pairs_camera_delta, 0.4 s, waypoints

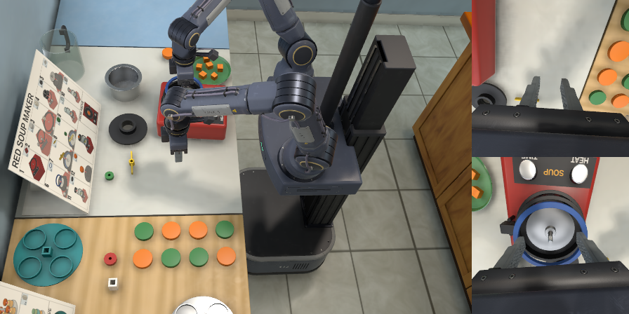R -164 -222 1486, -9 55 83, 15 83 -53, 84. L -170 -13 1375, -9 54 83, 15 84 -53, 34. Base. Camera 2168, 9 -54 -83

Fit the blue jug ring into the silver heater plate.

R: position x=-3 y=+13 z=+19 rotation rx=-0.1 ry=+0.4 rz=-0.6 grip=+5 | L: position x=+0 y=+0 z=+0 | base forward=+0 left=+0 turn_left=+0.0
